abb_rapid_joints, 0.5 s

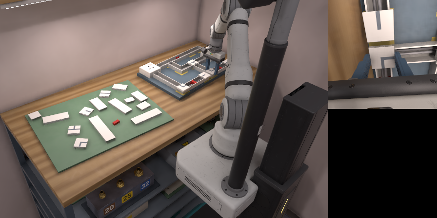R joints 42 41 91 0 48 44, 497 -395 931, 0 1 -100, 100 6 0, 48. Torso joints 532. Base. Camera -368 762 1744, 58 -54 -61, -66 -75 4
MoveAbsJ [42.2,41.3,91.4,0.4,47.6,44.0], vmax, fine, tool0;
g_MoveTo 48.2;
Set_torso [531.9];
Set_base [0.0,0.0,0.0];

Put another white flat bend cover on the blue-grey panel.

MoveAbsJ [42.2,41.2,91.3,0.4,47.9,44.0], vmax, fine, tool0;
g_MoveTo 60.2;
